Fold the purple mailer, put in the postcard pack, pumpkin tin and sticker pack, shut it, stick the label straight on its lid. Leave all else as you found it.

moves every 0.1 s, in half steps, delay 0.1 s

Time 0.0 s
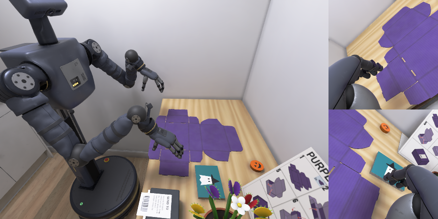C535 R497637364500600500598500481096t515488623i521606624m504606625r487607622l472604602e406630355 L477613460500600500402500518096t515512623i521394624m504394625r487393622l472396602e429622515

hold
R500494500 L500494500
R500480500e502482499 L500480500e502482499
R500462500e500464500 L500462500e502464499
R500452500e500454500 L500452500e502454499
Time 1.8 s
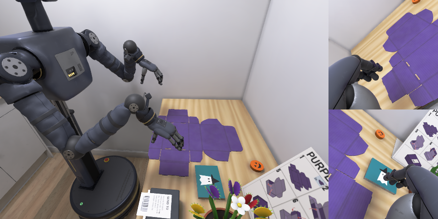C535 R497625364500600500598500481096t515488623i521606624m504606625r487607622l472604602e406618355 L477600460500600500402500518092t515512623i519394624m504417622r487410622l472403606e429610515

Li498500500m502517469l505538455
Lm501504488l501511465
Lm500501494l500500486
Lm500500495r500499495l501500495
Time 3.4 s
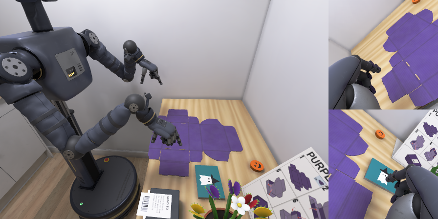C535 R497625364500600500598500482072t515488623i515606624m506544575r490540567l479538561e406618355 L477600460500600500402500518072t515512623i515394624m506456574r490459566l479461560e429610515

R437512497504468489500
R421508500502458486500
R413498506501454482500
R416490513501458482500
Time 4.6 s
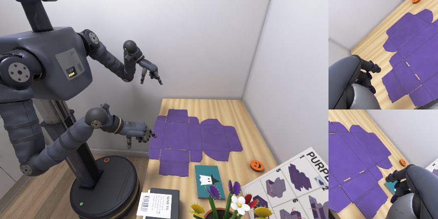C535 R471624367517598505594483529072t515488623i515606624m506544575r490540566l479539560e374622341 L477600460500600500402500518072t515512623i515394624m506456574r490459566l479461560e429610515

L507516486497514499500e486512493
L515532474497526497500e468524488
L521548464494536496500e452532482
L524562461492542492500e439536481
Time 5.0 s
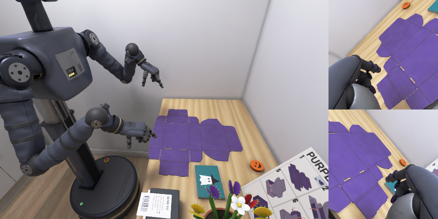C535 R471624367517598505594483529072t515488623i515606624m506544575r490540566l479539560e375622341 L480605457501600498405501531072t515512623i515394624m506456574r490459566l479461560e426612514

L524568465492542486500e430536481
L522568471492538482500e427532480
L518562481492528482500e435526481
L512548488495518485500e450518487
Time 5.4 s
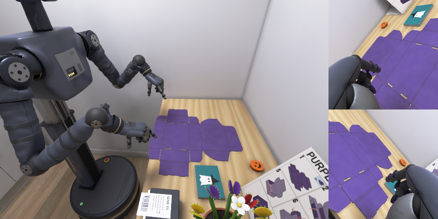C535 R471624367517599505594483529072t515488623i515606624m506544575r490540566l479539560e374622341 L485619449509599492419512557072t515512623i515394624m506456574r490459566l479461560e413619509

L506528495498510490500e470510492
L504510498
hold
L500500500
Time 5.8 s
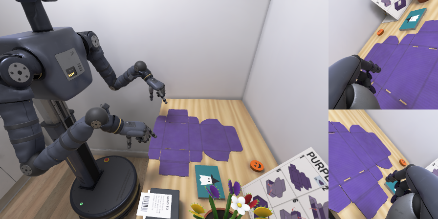C535 R471624367517598505594483529072t515488623i515606624m506544575r490540566l479539560e375622341 L486624448514598489423517562072t515512623i515394624m506456574r490459566l479461560e406622507

hold
R500500500 B500500499
B500500491
B500500477
R499500498 L499500498 B500500461
R498500496 B500500448
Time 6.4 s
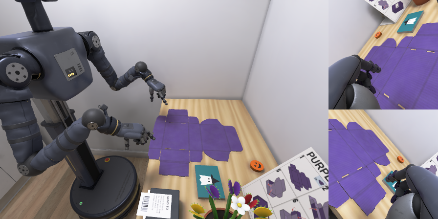C535 R468624363517599504595483525072t515488623i515606624m506544575r490540566l479539560e372622341 L487624443513598488426518565072t515512623i515394624m506456574r490459566l479461560e408622506

L500500496 B500500438
B500500430
R499500498 L499498498 B500500427
B500500427
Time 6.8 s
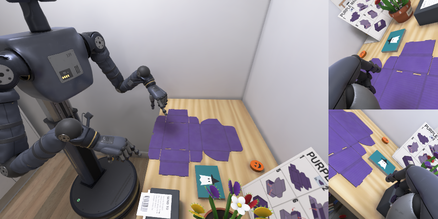C535 R454624344517599501598483507072t515488623i515606624m506544575r490540566l479539560e356622341 L487624419511598486439517578072t515512623i515394624m506456574r490459566l479461560e421622497

B500500431
B500500438
B500500448
L501500502 B500500461
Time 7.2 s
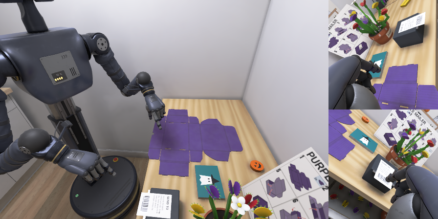C535 R435624327517598497598483487072t515488623i515606624m506544575r490540566l479539560e338622344 L483624395508598485456517588072t515512623i515394624m506456574r490459566l479461560e433622483

R502500504 B500500476
L502500504 B501500491
R503498503 B509500499
B523500501
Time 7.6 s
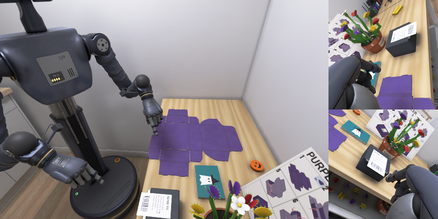C535 R429624323517598496597483481072t515488623i515606624m506544575r490540566l479539560e332622346 L481624388507598484461517591072t515512623i515394624m506456574r490459566l479461560e438622478

B538500501
B549500500
L508506494 B557500500
B560500500
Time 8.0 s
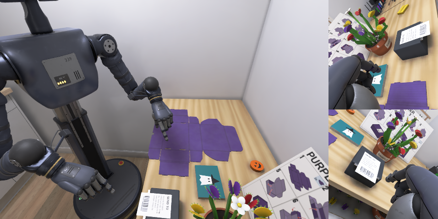C535 R442624313517598496597483481072t515488623i515606624m506544575r490540566l479539560e343622337 L494624377507598484461518590072t515512623i515394624m506456574r490459566l479461560e448622469

B557500500
B550500500
B540500500
B526500500
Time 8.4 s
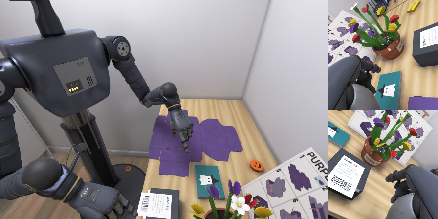C535 R461625298517599496597483481072t515488623i515606624m506544575r490540566l479539560e362622322 L513625363507599484461517590072t515512623i515394624m506456574r490459566l479461560e467622454

B511500501
B500500507
B494500518
B491500533
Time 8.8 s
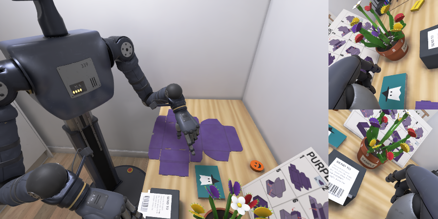C535 R465624296517599497597483483072t515488623i515606624m506544575r490540566l479539560e368622318 L516624362507599484460517590072t515512623i515394624m506456574r490459566l479461560e472622450

R503502501 L501500502 B489500546
R505502502500498500500 B486499557
L502500504 B484499565
B482499571
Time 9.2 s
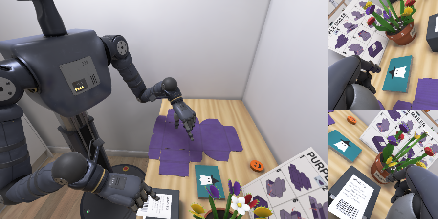C535 R476625310517599499598483497072t515488623i515606624m506544575r490540566l479539560e374622317 L517625382509599486447517583072t515512623i515394624m506456574r490459566l479461560e462622462

B481499575
L498500501 B480499577
B480499576
B481499573
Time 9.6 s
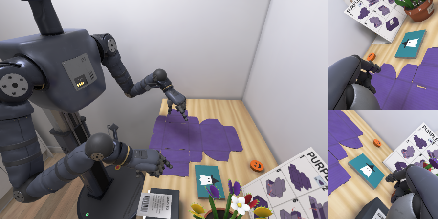C535 R487625334517598503597483519072t515488623i515606624m506544575r490540566l479539560e386622318 L511624413512598488431517570072t515512623i515394624m506456574r490459566l479461560e440622479

B483499567
B486499559
L501500497 B488499548
B491499535
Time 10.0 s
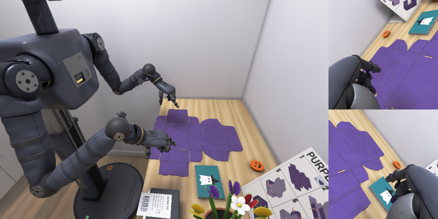C535 R492624356516598506591483537072t515488623i515606624m506544575r490540566l479539560e397622322 L500624438515598490419518555072t515512623i515394624m506456574r490459566l479461560e418622490

R501500497 L503500497 B494500522
R498500496
L503500497
hold
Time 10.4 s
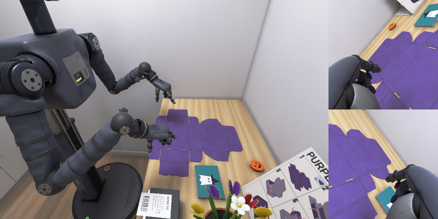C535 R492624362516598507589483542072t515488623i515606624m506544575r490540566l479539560e401622323 L497624445515598491416518551072t515512623i515394624m506456574r490459566l479461560e409622492

hold
L498500501
hold
hold
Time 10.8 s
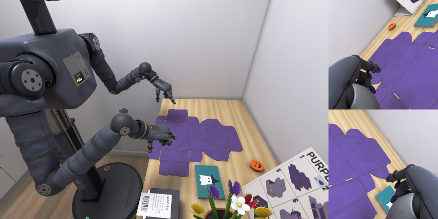C535 R492624362516598507589483542072t515488623i515606624m506544575r490540566l479539560e400622323 L497624444515598491416517551072t515512623i515394624m506456574r490459566l479461560e410622492

hold
R496510506500496500500t500504501i500496501 L500510509500504500500t500496501i500504501
R493520514498494501500t500512501i500489501 L498520521501510502500t500488502i500511502
R490526517499492503500i500488501 L496526526501512502500t500489501i500512501
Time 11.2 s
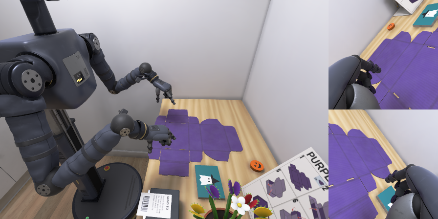C535 R492626363516599507588483544068t515490624i515602625m506544575r490540566l479539560e400622323 L497626446515599491417517553068t515510624i515397625m506456574r490459566l479461560e409622493

R491526519499492503500t500511499i500487495 L495524524501512502500t500489499i500513495
R490526517500492500500t500510493i500487487 L497526523501512502500t500490494i500511490
R489526516500492500500t500513486i500487483 L497524523503512501500t500489487i501513483
R489526516499490503500t501511484i501491488 L497524523502512499500t501489484i501510487
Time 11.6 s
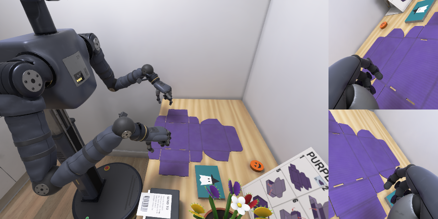C535 R490631366514599507586484549042t515507621i516582616m506544575r490540566l479539560e397622324 L496631451512599491422515560043t515494621i516416618m506456574r490459566l479461560e406620499

R492524517499490503500t500505491i500497495 L497524523500512500500t500495490i500503492
R492524517499492503500i500501500 L498526525501512502500t500496495i499499500
R490526517501492502500t500505498i501497499m500500498r500500499l500500499 L498526525501512502500t500495498i500503499r500500499l500500499
R490526517500492500500t500503498i500499500m500500499 L497526523501512502500t500497498i500502500r500501500
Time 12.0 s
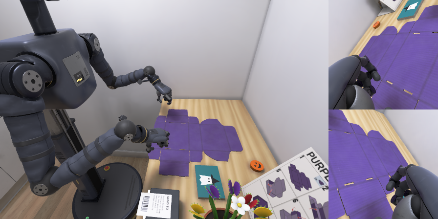C535 R488637370512599507583486554031t516514609i516578608m506544575r490540566l479539560e396622324 L496636456511599491427514567031t516485608i516422608m506456574r490459566l479461560e404617504

R489526516498492501500t500504498i500497498 L496524521501512502500t500498500i501503499r500500499
R489526516498492501500t500500499i499501500m500500501 L497524523501512502500t500500499i500499500r500500501
R491526515499492503500i500501500r500500501 L497526523501512502500l500500501
R493526514501494502500 L496526521501510502500
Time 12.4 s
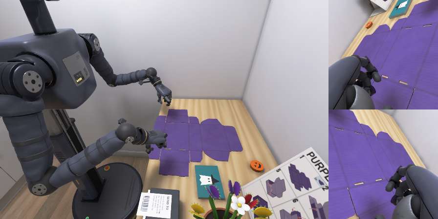C535 R486643373511599507579487559027t516518606i516576607m506544574r490540566l479539559e394623324 L495642461509599490433513573027t516482607i516424607m506456574r490460566l479461559e403615508

R496526511500494500500 L497526517503508501500
R496530506 L499528512502506499500
R497530503 L499532507500504500500r500500499e495504494
R498532501 L499534503e495508489
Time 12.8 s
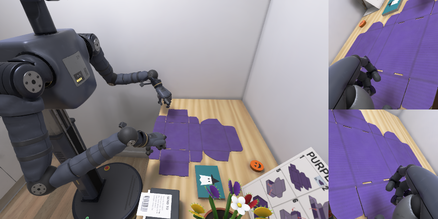C535 R485649375510599508577488562027t516518606i516576607m506544574r490540566l479539559e393623324 L494648464508599491437512577028t516482606i516424607m506456574r490460567l479461560e402614510

R500532500 L501534502e495508489
R500532500 L500534500
R500530500 L499532498
R500518500 L499520498
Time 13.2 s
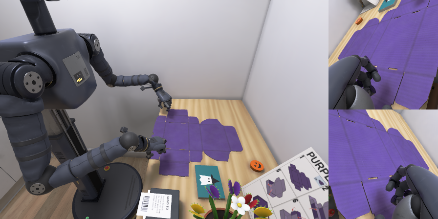C535 R485655376510599508577488562027t516518606i516576607m506544574r490540566l479539559e391623325 L494655464507599490438512577028t516482606i516424607m506456574r490460566l479461560e401615508

R498506501
hold
hold
R503530503e497504512 L502532499
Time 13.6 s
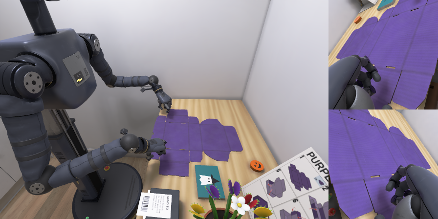C535 R484657376510599508577487562027t516518606i516576607m506544574r490540566l479539559e390623325 L494657464508599490438512577028t516482606i516424607m506456574r490460566l479461560e401616507

R504560505e495504518 L504560498
R502558505e497504512 L503558497
R502538504e499502507 L501536497
R499518503500500500500 L498518496
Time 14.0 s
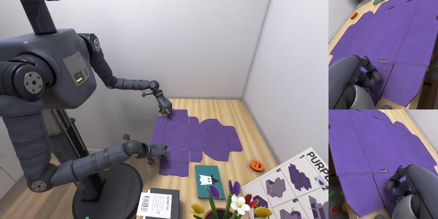C535 R485667376510599508577488562027t516518606i516576607m506544574r490540566l479539559e389624327 L495667464507599490438512577028t516482606i516424607m506456574r490460566l479461560e401617505

hold
hold
Rt502498501
R501506502
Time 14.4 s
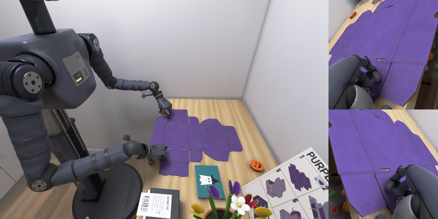C535 R485667377510599507577488562027t515518606i516576607m506544574r490540566l479539559e390624328 L495667464508599491438512577027t515482606i516424607m506456574r490460566l479461560e401618504

R500506511 L499506494
R500504520 L499506487
R500496520t502499500 L499504483t502501500
R501484513 L499502483
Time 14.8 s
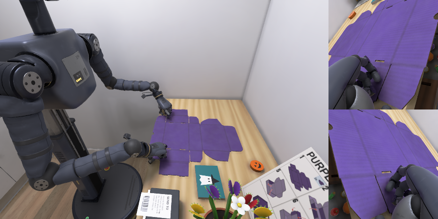C535 R485667379510599507577488562028t515517607i516576607m506544574r490540566l479539559e390624329 L494667462508599491438512577028t515482606i516424607m506456574r490460566l479461560e401618504

R501470508t503500500 L497494484t503501500
R502460510 L495482485t504500500
R501456517t505502499 L497470488t505499500
R501454528t506503498 L499462487t505498499
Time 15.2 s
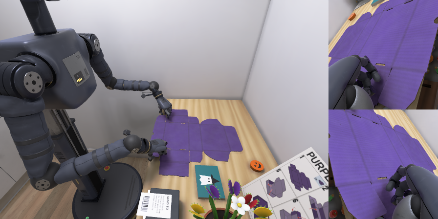C535 R486661380510599507577488562030t514515608i516576607m506544574r490540566l479539559e391624329 L494665461508599491438512577030t514485607i516424607m506456574r490460566l479461560e401618503

R504458538504504498500 L498458481498500501500
R504466544508508499500 L497456473t506497498
R506478548517514494500t505502499e490508531 L495460465496498500500
R507492545523520492500e477506523 L497468458491494500500t505497499
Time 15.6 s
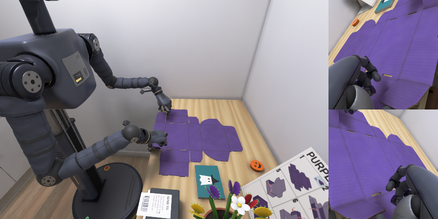C535 R486652387511599510579485559027t517519606i516576607m506544574r490540566l479539559e393625333 L494656458508599491438512578028t516483607i516424607m506456574r490460566l479461560e402617505

R505510541525524491500e469504518 L497478453484486498500
R506526539525526491500t501498501e468504521 L499490452477478497500
R508536538523528497500t499496501e471504533 L498508457474476496500t501501500
R512524541525528502500t499497501e480504544 L499518459474474496500
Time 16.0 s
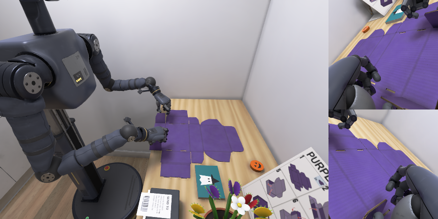C535 R488654396520595525587471541026t520519606i516576607m506544574r490540566l479539559e388626337 L494651449511597479430523568025t519480605i516424607m506456574r490460566l479461560e399620500

R508524538525528506500t498498500e485504546 L497524460475472502500t499502501
R505532531522526510500t498499500e489502540 L497522460477472508500
R504540524514518507500t498500500e497500523 L499526463480472513500t498501500
R504542520508510503500e505500506 L501532467481474515500t498501500e483510453
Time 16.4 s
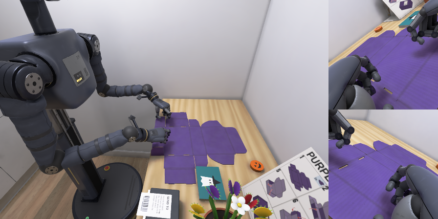C535 R490660404520591536594472519028t518517606i516576607m506544574r490540566l479539559e385627346 L493656440514593465418530549027t518482606i516424607m506456574r490460566l479461560e392624488

R503526512t499500500e506502499 L501540473487480510500e491504480
R501502502e505500491 L497542479494490505500
R499460492496494500500e520496456 L498528490t499500500
R496426480493490499500e534492428 L499504498
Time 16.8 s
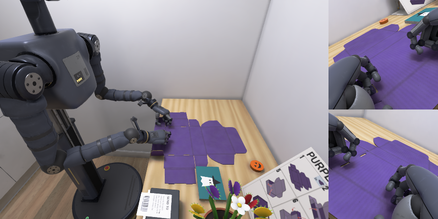C535 R490663406521591537595472516028t516517606i516576607m506544574r490540566l479539559e386627347 L493664434512590459411528536028t517483606i516424607m506456574r490460566l479461560e390625482

R497416464487488499500 L501462508504506498500
R499426452481486502500 L502426519507510497500
R512446444477482503500 L505414535514512496500
R527468438477478503500 L510424546519514498500
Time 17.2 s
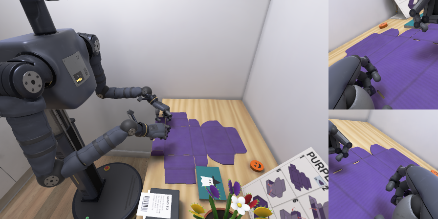C535 R490647397517594529593474528028t516517606i516576607m506544574r490540566l479539559e393625333 L493654437511592462413528541028t516483606i516424607m506456574r490460566l479461560e391625485

R545490434479474503500 L525448552522518499500
R558504435483472501500 L544470555522522499500
R571512442487474499500 L560490552519526498500e581476545
R575516453489478500500 L570502550517528494500e586476532
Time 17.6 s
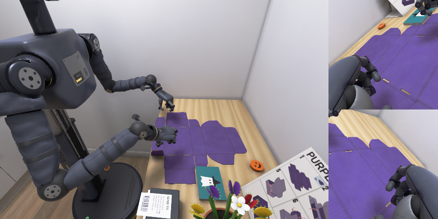C535 R500645383512598518586481548028t516517606i516576607m506544574r490540566l479539559e408618317 L500644449508597475420521557028t516483606i516424607m506456574r490460566l479461560e402621497

R582522463489486500500 L577512540514526496500e587476518
R587528470491492500500 L584518531512520497500e589476502
R589530474494494501500 L589524517510514498500e587478483
R589532474494494501500 L591528508507510497500
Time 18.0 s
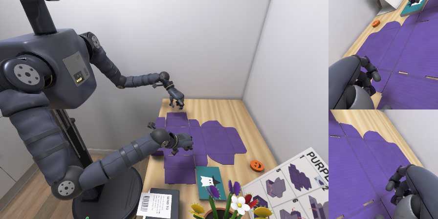C535 R517651375510599512580485558028t516517606i516576607m506544574r490540566l479539559e423612315 L517647457507598484432517571028t516483606i516424607m506456574r490460566l479461560e420616501

R592530475493494499500 L593530502505508498500
R583528476493494499500 L594530504506506499500
R553518485 L594532504508506499500
L588530505507504497500
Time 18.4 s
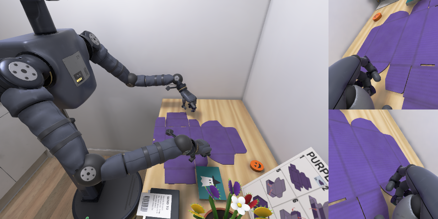C535 R536657370509599508578488562028t516517606i516576607m506544574r490540566l479539559e438606321 L537654458507599488437514576028t516483606i516424607m506456574r490460566l479461560e440610494

L553518501505502498500
R497498499
L498502501
hold
